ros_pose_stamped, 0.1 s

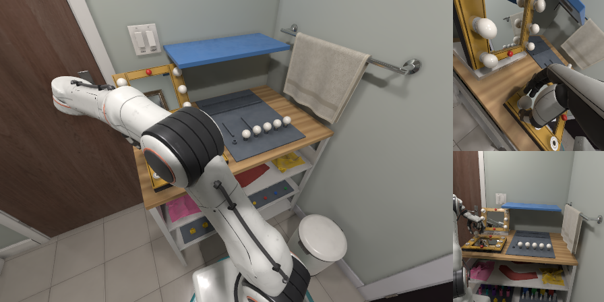R 651 246 87, 0 0 -100, 45 -89 0, 47, tips 21 32 176, 33 100 177, 9 100 177, -14 58 83, -31 57 75. Base. Head -20 45. Camera 18 130 584, 67 -24 -71, -34 -94 0
pose: {position: {x: 0.6512, y: 0.2461, z: 0.0868}, orientation: {x: 0.972, y: 0.234, z: -0.002, w: 0.002}}
gripper: {position: 0.0467}
thumb: {thumb_x: 0.0208, thumb_y: 0.0318, thumb_z: 0.1759}
index: {index_x: 0.0334, index_y: 0.0997, index_z: 0.1774}
middle: {middle_x: 0.0088, middle_y: 0.0998, middle_z: 0.1772}
ring: {ring_x: -0.0142, ring_y: 0.0583, ring_z: 0.0833}
little: {little_x: -0.0312, little_y: 0.0574, little_z: 0.0753}
base: {forward: 0.0000, left: 0.0000, turn_left: 0.000}
head: {pan: -0.342, tilt: 0.784}

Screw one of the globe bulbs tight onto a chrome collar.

pose: {position: {x: 0.6509, y: 0.2469, z: 0.0877}, orientation: {x: 0.972, y: 0.234, z: -0.002, w: 0.002}}
gripper: {position: 0.0495}
thumb: {thumb_x: 0.0211, thumb_y: 0.0310, thumb_z: 0.1768}
index: {index_x: 0.0334, index_y: 0.1017, index_z: 0.1784}
middle: {middle_x: 0.0088, middle_y: 0.1017, middle_z: 0.1781}
ring: {ring_x: -0.0143, ring_y: 0.0573, ring_z: 0.0895}
little: {little_x: -0.0302, little_y: 0.0564, little_z: 0.0793}
base: {forward: 0.0000, left: 0.0001, turn_left: 0.000}
head: {pan: -0.341, tilt: 0.784}
